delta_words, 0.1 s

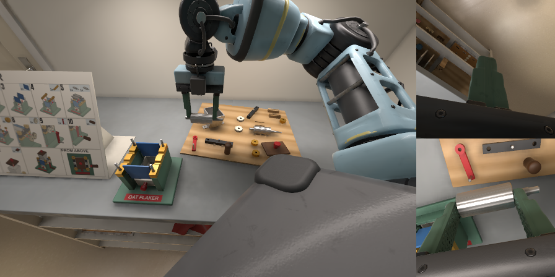R -18 223 335, 0 100 0, 99 0 -10, 64. L -433 138 -141, 0 100 0, -89 0 -45, 0. Base. Head -42 44. Camera 386, 0 69 72, 100 0 0

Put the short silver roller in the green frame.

R left 51 up 17 near 31 ccw 1 close 10 L right 0 open 1 B500500500
